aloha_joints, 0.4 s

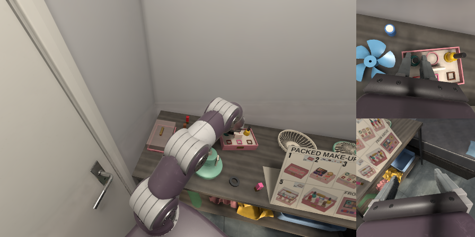R joints 93 -16 36 138 88 47 29, 212 -425 262, 71 -27 -65, -35 -94 0, 94. L joints -1 51 23 68 113 -17 90, 655 235 95, 51 26 -82, 45 -89 0, 26. Torso joints 732. Base. Head 42 46. Camera 2 53 809, 52 46 -72, 66 -75 0
[-0.026, 0.883, 0.393, 1.192, 1.977, -0.305, 1.563, 0.28, 1.620, -0.279, 0.629, 2.411, 1.541, 0.815, 0.503, 1.00, 0.732, 0.000, 0.000, 0.000, 0.726, 0.803]

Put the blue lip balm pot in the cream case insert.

[-0.024, 0.863, 0.343, 1.240, 2.042, -0.317, 1.497, 0.28, 1.623, -0.279, 0.629, 2.411, 1.539, 0.816, 0.503, 1.00, 0.732, 0.000, 0.000, 0.000, 0.725, 0.803]
